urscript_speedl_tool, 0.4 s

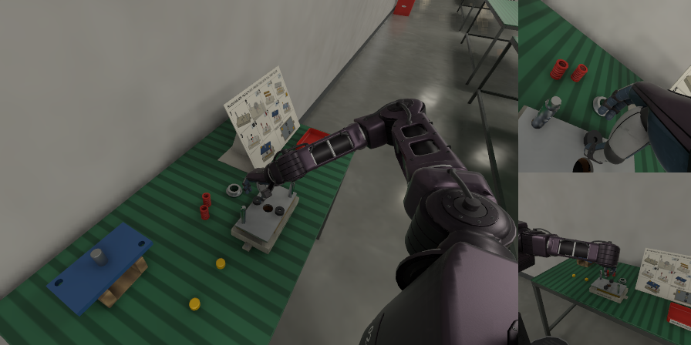R 19 580 507, -1 100 0, -72 -1 69, 42, tips 13 12 104, 20 66 106, 6 67 105, -9 34 55, -18 33 50. Base. Camera 1493, 4 69 72, 100 -5 0

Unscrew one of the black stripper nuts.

speedl(in_tool([-0.080, -0.143, -0.005, 0.00, -0.01, 0.24]), a=5)
rq_move(124)
set_thumb([0.000, 0.000, 0.000])
set_index([0.000, 0.000, 0.000])
set_middle([0.000, 0.000, 0.000])
set_ring([0.000, 0.000, 0.000])
set_little([0.000, 0.000, 0.000])
set_base([0.000, 0.000, 0.000])
